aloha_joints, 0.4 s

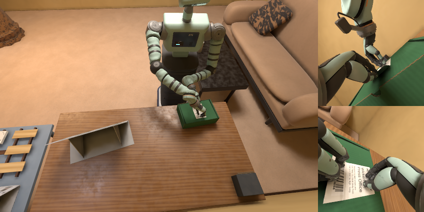R joints 79 15 -70 53 95 -46 -2, 592 99 859, 4 8 -100, 47 88 9, 8, tips 12 30 104, 18 50 105, 4 50 105. L joints 23 9 -46 102 -33 -95 102, 509 87 865, 67 25 -70, -65 -26 -71, 0, tips 13 -34 104, 18 -40 103, 2 -44 105. Torso joints 240. Base. Camera 1111 -214 1769, -54 2 -84, 1 100 2
[0.405, 0.165, -0.801, 1.774, -0.570, -1.651, 1.789, 0.00, 0.013, -0.034, 0.104, 0.018, -0.040, 0.103, 0.002, -0.044, 0.105, 1.383, 0.258, -1.225, 0.921, 1.659, -0.807, -0.033, 0.10, 0.012, 0.030, 0.104, 0.018, 0.050, 0.105, 0.004, 0.050, 0.105, 0.240, 0.000, 0.000, 0.000]

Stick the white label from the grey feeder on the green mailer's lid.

[0.403, 0.165, -0.800, 1.775, -0.568, -1.652, 1.789, 0.00, 0.016, -0.057, 0.093, 0.015, -0.024, 0.093, 0.004, -0.037, 0.102, 1.376, 0.329, -1.295, 1.078, 1.579, -0.762, 0.105, 0.11, 0.013, 0.028, 0.105, 0.018, 0.050, 0.106, 0.004, 0.050, 0.105, 0.241, 0.000, 0.000, 0.000]
